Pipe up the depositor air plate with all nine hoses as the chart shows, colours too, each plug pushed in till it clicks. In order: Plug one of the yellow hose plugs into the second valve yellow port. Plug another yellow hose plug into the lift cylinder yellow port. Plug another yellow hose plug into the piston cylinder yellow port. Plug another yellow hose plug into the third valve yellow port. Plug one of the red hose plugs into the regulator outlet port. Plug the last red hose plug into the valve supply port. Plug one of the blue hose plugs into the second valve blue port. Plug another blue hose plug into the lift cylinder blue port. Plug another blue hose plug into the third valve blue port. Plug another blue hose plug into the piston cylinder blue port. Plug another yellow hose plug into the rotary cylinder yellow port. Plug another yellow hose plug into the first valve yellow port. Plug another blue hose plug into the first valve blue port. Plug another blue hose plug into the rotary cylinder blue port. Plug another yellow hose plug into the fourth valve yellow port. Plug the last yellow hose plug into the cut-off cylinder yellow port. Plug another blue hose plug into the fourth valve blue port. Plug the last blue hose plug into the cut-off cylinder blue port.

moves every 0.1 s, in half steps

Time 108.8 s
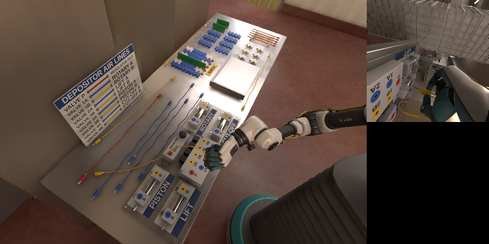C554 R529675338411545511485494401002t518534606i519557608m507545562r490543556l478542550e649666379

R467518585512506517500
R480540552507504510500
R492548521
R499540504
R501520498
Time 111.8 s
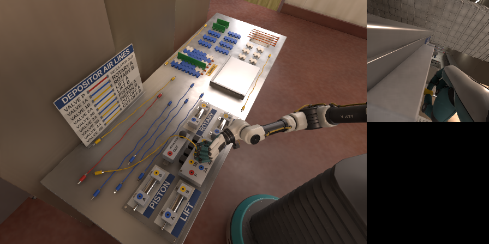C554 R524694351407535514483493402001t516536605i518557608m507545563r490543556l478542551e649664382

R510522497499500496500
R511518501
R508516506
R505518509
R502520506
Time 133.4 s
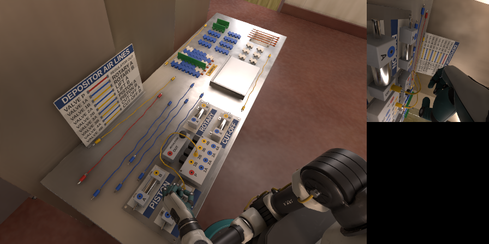C554 R509673308530539587406496535011t517528606i518566608m506543574r490541565l478540558e583678290

R409458537r500499501
R403482541
R427494530
R462496515
hold
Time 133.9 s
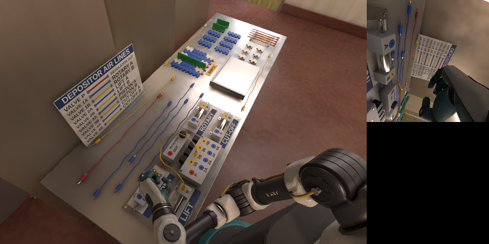C554 R491668316531538587407496535011t517529606i518566608m506543574r490540566l479540559e564675299

hold
hold
hold
hold
R502500498
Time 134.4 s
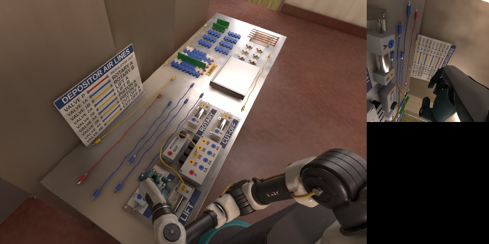C554 R491667316531538587406496535011t517529606i518566608m506543574r490540566l479540559e564675299

R502500498
hold
hold
hold
B499498499
B496494498
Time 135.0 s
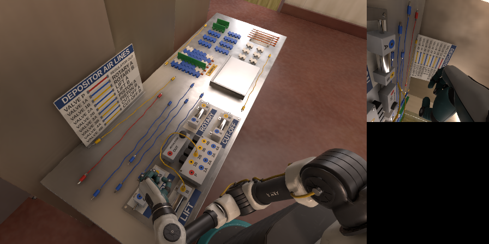C554 R492668316531538587406496535011t517529606i518566608m506543574r490540566l479540559e564675300

B492489496
B488484495
B485479493
B483475491
B480472490
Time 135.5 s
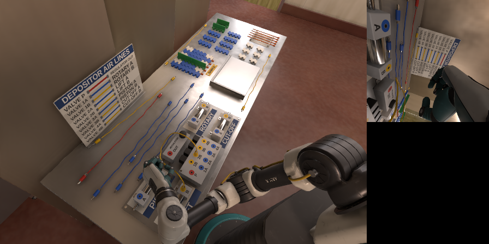C554 R494668329533538586407496537011t517529606i518566608m506543574r490540566l479540559e566675312

B478468489
B476466488
B474464487
B472462487
B472460486
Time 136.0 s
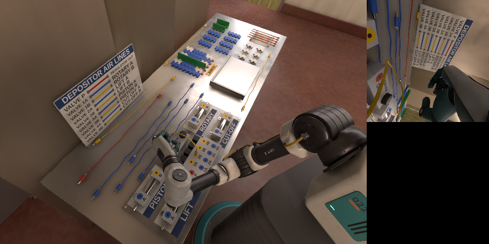C554 R499668352536538585409496540011t517529606i518566608m506543574r490540566l479540559e571675335

B472460486
B472461486
B472462487
B473463487
B475465488
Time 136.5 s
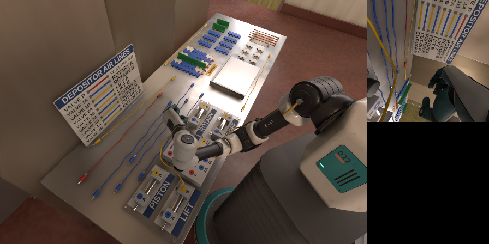C554 R508668385540538583411496545011t517529606i518566608m506543574r490540566l479540559e578675361

B477467488
B479470489
B481474491
B484478493
B487482494
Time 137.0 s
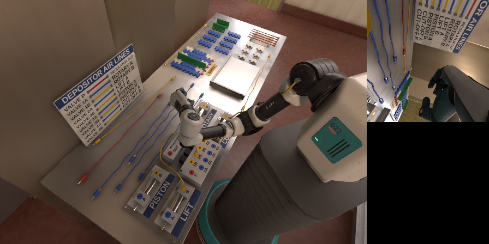C554 R515668407543539582413496548011t517529606i518566608m506543574r490540566l479540559e584675379

B491486495
B494491497
hold
hold
B500500499
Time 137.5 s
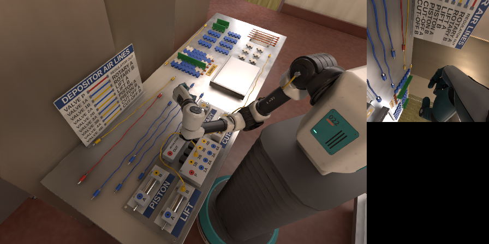C554 R517668412544538581413496549011t517529606i518566608m506543574r490540566l479540559e585675385

B499498499
B498497499
B497496499
B497496499
B497495498
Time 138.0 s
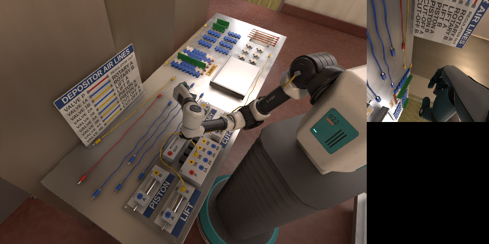C554 R517668415544538581413496550011t517529606i518566608m506543574r490540566l479540559e586675387

B496495498
B495494498
B495493498
B495492497
B495492497
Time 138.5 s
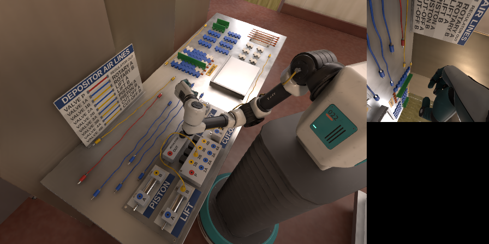C554 R519668419545538581414496550011t517529606i518566608m506543574r490540566l479540559e587675391

B494492497
B494492497
B494491497
B494491497
B493491497
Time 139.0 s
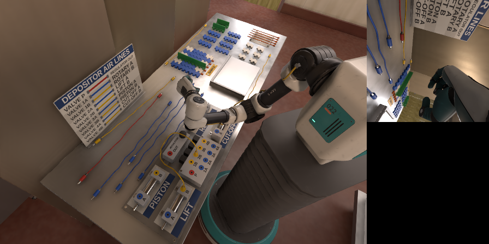C554 R521668425546538580414496551011t517529606i518566608m506543574r490540566l479540559e589675397

B493491497
B493490497
B494490497
B494491497
B494491497
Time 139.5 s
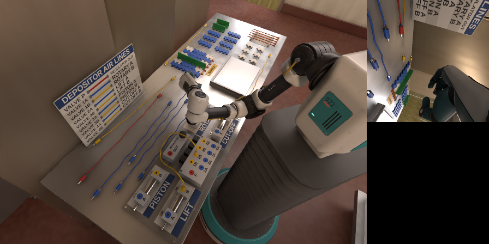C554 R524668432547538580415496552011t517529606i518566608m506543574r490540566l479540559e592675403

B494491497
B494492497
B494493497
B495493497
B495493497
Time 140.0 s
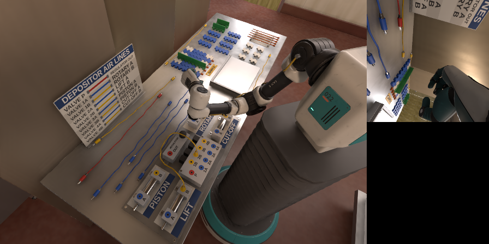C554 R526668438548538579415496553011t517529606i518566608m506543574r490540566l479540559e594675408

B496493498
B496494498
B497495498
B497496498
B497496499
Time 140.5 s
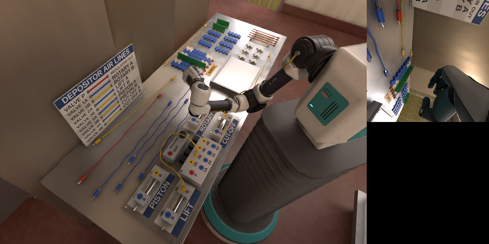C554 R528668442548538579416496554011t517529606i518566608m506543574r490540566l479540559e595675411

hold
B499498500
hold
hold
hold
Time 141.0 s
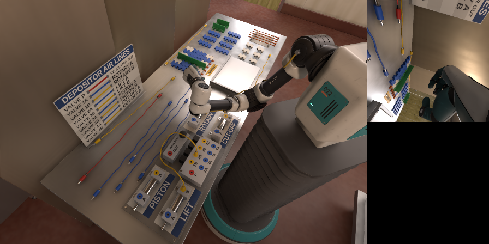C554 R528668443548538579416496554011t517529606i518566608m506543574r490540566l479540559e595675412

hold
hold
hold
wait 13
R483500516499500502500
R463506540497502505500
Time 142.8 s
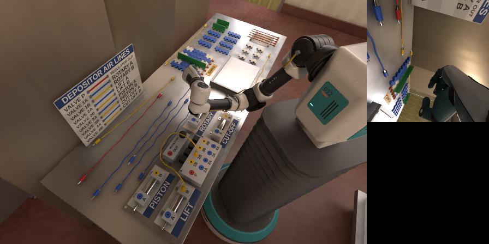C554 R526668445548539579416495554011t517528606i518566608m506543574r490540566l479540559e595675413

R441510568487506514500
R429514586475508523500
R426514601464512536500
R432518608457514544500
R441522612454516548500
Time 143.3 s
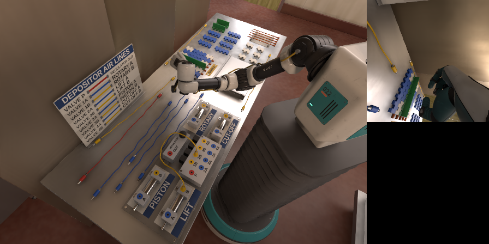C554 R510674467542567561423491563011t517528606i518566608m506543574r490540566l479540559e585664434

R449524612450516549500
R457524608450516549500
R461522607451516551500
R459522609449518552500
R458522612449518552500
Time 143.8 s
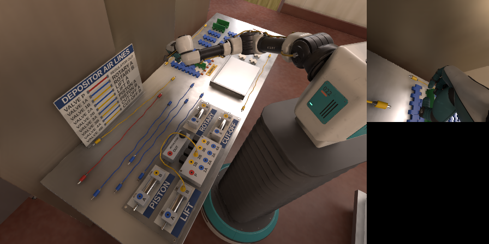C554 R499682492515596525437490577011t517528606i518566608m506543574r490540566l479540559e588635465

R456522614449518550500
R461530615452516549500
R482552593459514543500
R506574565468512537500
R518582531479508524500
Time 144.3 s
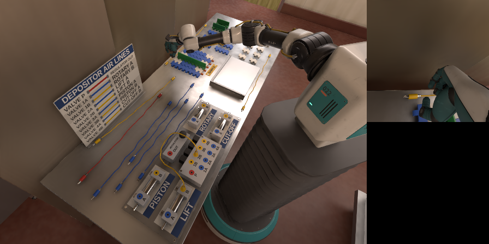C554 R492694513483598491449499586011t517528606i518566608m506543574r490540566l479540559e588625470

R515572511489504515500
R505546497
R503520495499500502500
R501500496
hold
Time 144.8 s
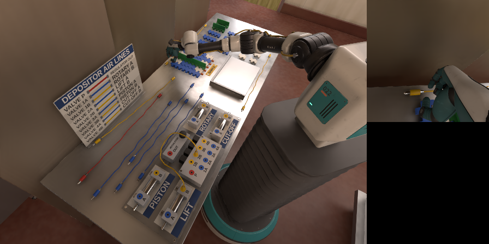C554 R493702513479597487450500586011t517528606i518566608m506543574r490540566l479540559e588634466

hold
hold
hold
R505492495
hold
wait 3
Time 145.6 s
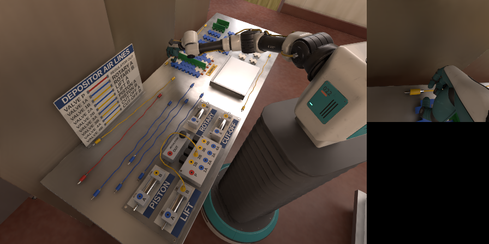C554 R493702513479597488450500586011t517528606i518566608m506543574r490540566l479540559e589633467

R485504489502496500500
R468514479502490500500
R463528474500488500500
R474534480500490500500
R489534488
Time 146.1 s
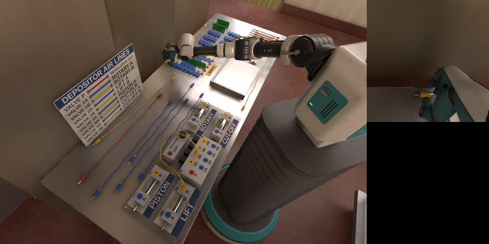C554 R487707510480597486444500583011t517528606i518566608m506543574r490540566l479540559e582641459

R500526494
R505512497
hold
hold
hold
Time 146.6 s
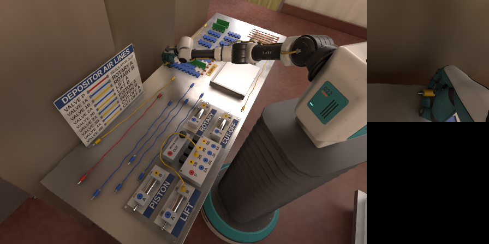C554 R487710510480597487444500583011t518529606i518565607m506543574r490540566l479540559e579643456

Rt499504501i500496501
Rt500504501
Ri501495500
Rt500503500i501495500
Ri500499500
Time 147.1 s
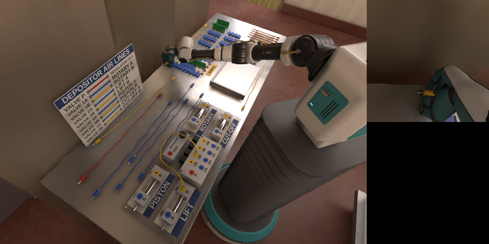C554 R487710510480597487444500583005t518532606i518561608m506543574r490540566l479540559e579643456

Rt500499499i500498499
Rt500503498i501495497m500500497r500500497l500500498
Rt500506497i501492496
R502500493t500507497m500500497r500500497l501500497
R493492479t500508498i501493498m500500497r500500497
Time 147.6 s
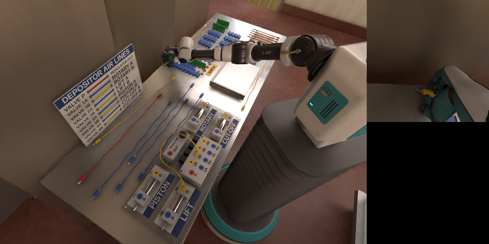C554 R487710510480597487444500583002t518534605i519558606m506543571r490540563l479540557e579643456

R484484461500496500500m500500497r500500497l501501498
R485484446499480502500t501508497i501492497m500500497r500500497l500500498
R492488442495462505500t501505498i501494498m500500497r500500497l500500498
R503494446492448508500i501495498m500500497l500500498
R506496449490442509500i501494497m500500497r500501497l500501498
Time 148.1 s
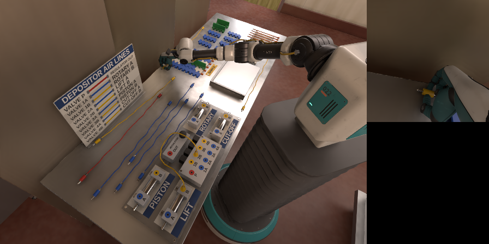C554 R484709499481596480428500570002t518534606i518558608m506543566r490540559l479540553e583642459

R505498453491446506500t500507497i501493496l500501498
R496500451493456506500i501492496m500501498
R494500460495470503500t501508496i502492496r500501499l500501499
Rm500501499
R502496491t501505497i501494497r500502499
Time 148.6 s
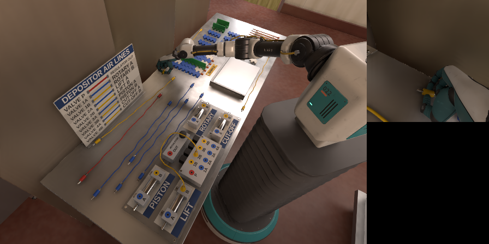C554 R483710490485594470410500544002t518534606i519558608m506545563r490541557l478542551e583639460

Rt500503499i500497499
Rr499501500
R503496497t500502499
Rt500501499i500499499r500499500
R503496497498500500500t500499500i500501500r501500500
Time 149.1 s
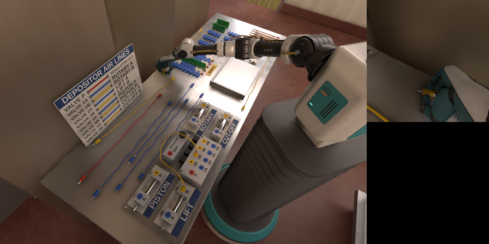C554 R484710490485594470410500544003t518534606i519558608m506545563r490543556l478542551e583639460

Rt500496500i500503500
R503492497t500494500i500506500m500500501
R503476497t499494501i499507500m500499505r499500503l500499501
R505460503t499498500m500500506r499499504l500498505
R513458519493500504500i499501500m500500506r500498507l500499504
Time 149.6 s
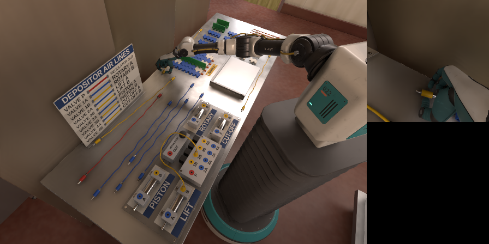C554 R484707490485594469410500544013t518527607i518566608m506544567r490542559l478541553e584636463

R521466534487500507500m500500506l501498504
R524476537m500499505r500499505l501499504
R520482530r500500502l501499504
R512490516r500500502l500500502
Rl500500501
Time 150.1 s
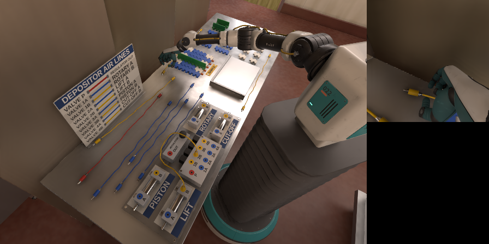C554 R488702498482591463410500544012t517528606i517566608m506543574r490540565l479539559e584630467

R503494497500500500500
hold
hold
R500496492
R492504475500498500500
R482514459500494500500
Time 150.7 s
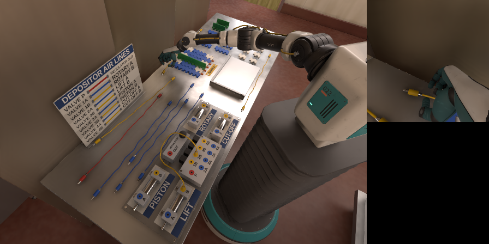C554 R487703497482591463410500544012t517528606i517566608m506543574r490540566l479539559e584630466

R481524457500494500500
R485532467500494500500
R497532480
R501526489
R505512495
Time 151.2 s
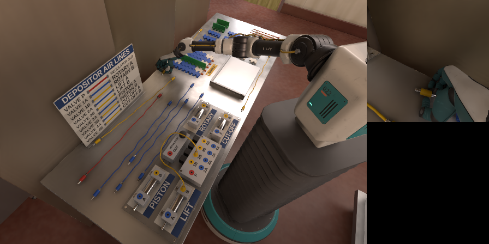C554 R484710491483591462408500540011t517528606i517565607m506543574r490540566l479539559e579637460

hold
Rt500500501
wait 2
Rt500504501i501496501
hold
Rt499504500i500495500
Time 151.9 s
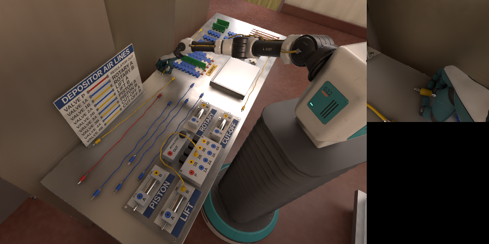C554 R484710491483591463408500540007t518531606i518563608m506543574r490540566l479539559e578637459

Ri500495500
Rt499502500i500495500
Rt499498501i500496501
Rt500501499i500498499r500500499
Rt500505497i501496497m500500497r500500497l500501498
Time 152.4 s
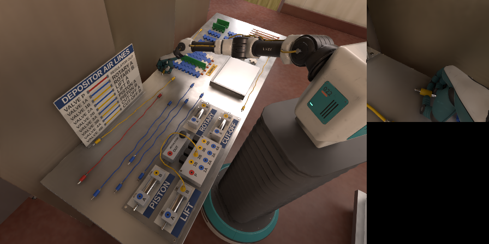C554 R484710491483591463408500540004t518532606i518558608m506543574r490540566l479539559e578637459

Rt500508496i501494496l501500497
Rt500507497m500500497r500500497l501501497
R505496495t500508497i501492497m500500497r500500497l501501497
R505488495m500500497r500500497
R503470497504500499500m500500497r500500497l500500498
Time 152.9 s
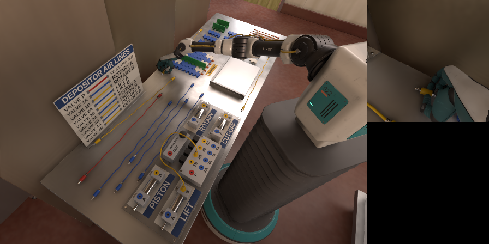C554 R484710491484591462408500540001t518534605i518558607m507543569r491540561l479540555e579637460

R503444497506498499500t500506497i501493497m500500497r500500497l500500498
R502424493520496497500t500503499i501496499m500500497l500500498
R502418483537492493500m500500497r499501498l500501498
R499420469553488491500m500501498
R495426464560484491500t500504498m500501498l500501499
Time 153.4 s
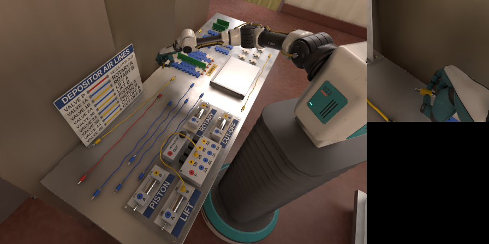C554 R484695489489598482406496535002t518534606i519558608m507544564r490541557l479541552e588626470

R493434463564484492500t501505498i501494497r500501499l500501499
R493438465566482492500t501506497i501493496m500501499
R493442465568484491500t501507497i501492496r500501499
R494444467569484489500t500508496i501492496r500501499
R496446466569484489500
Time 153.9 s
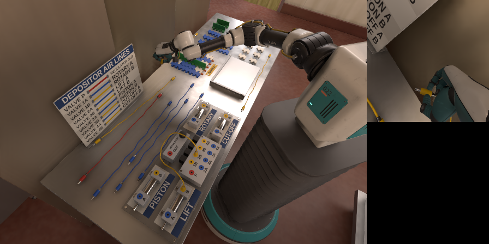C554 R482682484495594534402489518002t518534606i518557607m507545563r490542556l478542551e589627469

R496446466569482489500t501510496i502491496r500501499
R496446466569482489500
R496446466571484488500
R495442464571484488500
R495436464567484489500
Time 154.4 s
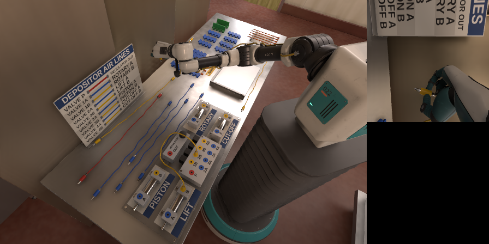C554 R481668478494562578400493499002t518534606i519557608m507545563r490543556l478542551e586648455

R494436467560486491500
R496456476538492495500
hold
R501496498504498499500t501508496i501492496
Rt501505497i500495497
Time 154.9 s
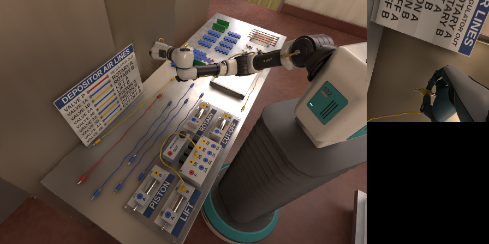C554 R480658474491539592400498491002t518534606i520557608m507545563r490543556l478542551e584654448

Rt501504498
Ri500495498r500500501
Ri500496498
Rm500500501
R500498498
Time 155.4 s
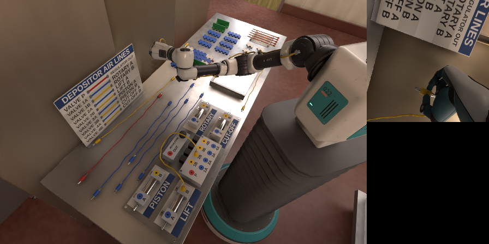C554 R480658474490538592400498490003t519534606i518558608m507545563r490543556l478542551e584654448

hold
R500498500
hold
hold
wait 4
B502502501
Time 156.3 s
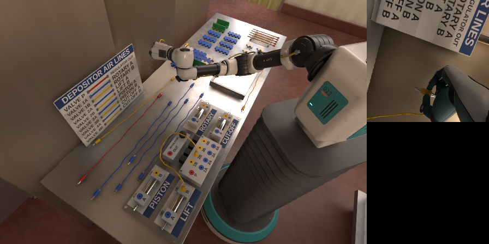C554 R480659474490538592400498490003t519534606i518558608m507545564r490543556l478542551e584654448

B506507503
B512516507
B519525510
B526533514
B532540517
